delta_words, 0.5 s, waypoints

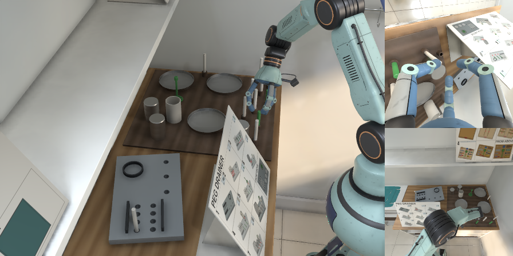R 216 984 1289, -25 77 -58, -69 -57 -45, 38, tips 0 -27 147, 23 13 146, -23 14 147. Base. Camera 1148, -1 64 77, 100 2 0

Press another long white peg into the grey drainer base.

R left 4 down 6 near 1 tipaway 18 ccw 28 tipleft 2 close 1t500500500i500500500m500500499 B500500500
